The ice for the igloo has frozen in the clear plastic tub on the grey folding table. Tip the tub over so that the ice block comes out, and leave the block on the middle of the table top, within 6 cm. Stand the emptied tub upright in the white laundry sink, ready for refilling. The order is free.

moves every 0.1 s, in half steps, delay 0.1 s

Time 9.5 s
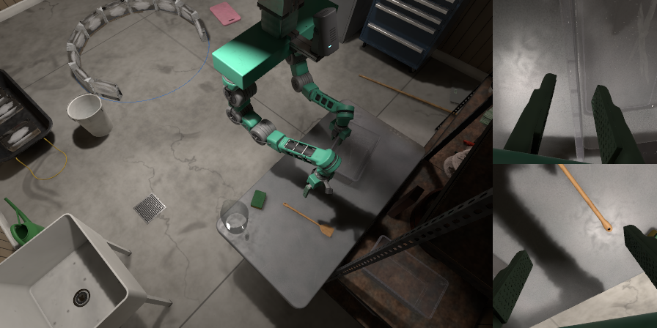C562 R568817375490598481418481446104e512793448 L617845468506600493561491421040e573812552

R424452331431464543500 L632444511498494457500e511486487
R436430339430462547497 L711440522498492429504
R452410349429462549500 L748428531497490412500
R467398367431460550500 L748408542496492405504
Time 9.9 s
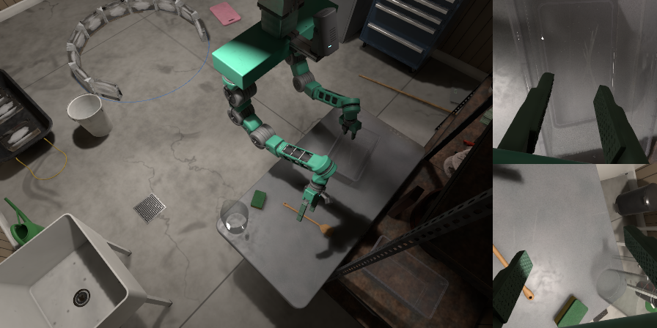C562 R554806342475572435445434449104e511799447 L646832471538592493557470424047e575812549

R483386388433460550500 L733386549496494403500
R504382412437460552495 L700366552498498406503
R523382430438460554500 L670352552499502406500
R543384450437458556500 L638344547501508409504
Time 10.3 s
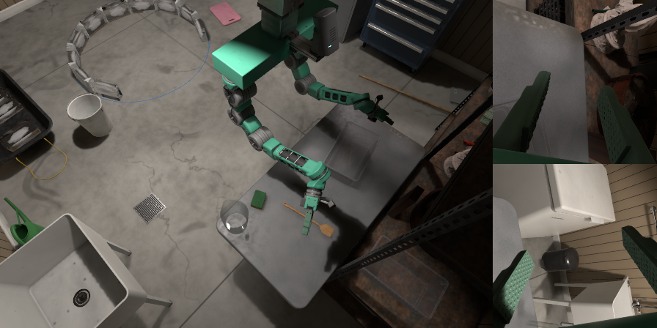C562 R552784320480526406485404476099e508803447 L690809482586551494530440426053e577815550

R563392472439456557500 L605342538506514413500
R583410494443454558500 L572348526511520417504
R600424510445452559500 L545362512514526420500
R613448530447452560497 L518386496520532426504
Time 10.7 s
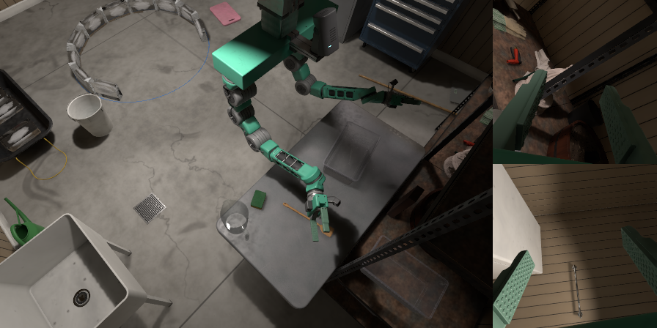C562 R566763316508483402525405518099e506806448 L710778489599495485485440421061e578818552

R624470546449450560500 L499408480524536432500
R627494560454450558500 L484440469527538442503
R619518566462454552500 L475470463529538453500
R610534571465454549496e500512494 L469494461531538462504
